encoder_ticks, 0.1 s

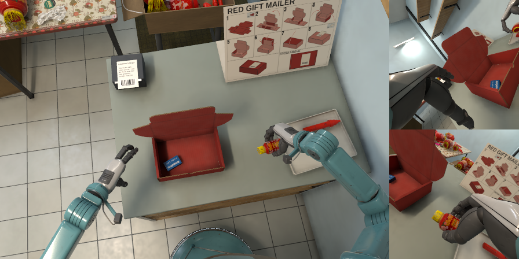R joints 28 51 -24 116 55 -75 36, 456 -253 915, -18 24 -95, 98 11 -15, 37, tips 15 19 124, 22 70 125, 4 70 125. L joints 12 60 -22 123 51 -33 16, 466 222 937, 28 -32 -91, -82 42 -40, 96, tips 15 12 123, 22 -106 124, 4 -106 125. Torso joints 324. Base. Camera 235 53 1952, 30 -6 -95, -18 -98 0
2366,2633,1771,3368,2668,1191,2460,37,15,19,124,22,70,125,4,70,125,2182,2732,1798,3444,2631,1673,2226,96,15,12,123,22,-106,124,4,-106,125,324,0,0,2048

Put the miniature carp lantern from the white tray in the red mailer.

2431,2545,1709,3385,2588,1118,2544,22,16,35,121,21,60,123,4,64,123,2181,2733,1798,3444,2632,1675,2226,96,15,12,123,22,-107,124,5,-106,126,324,0,0,2048
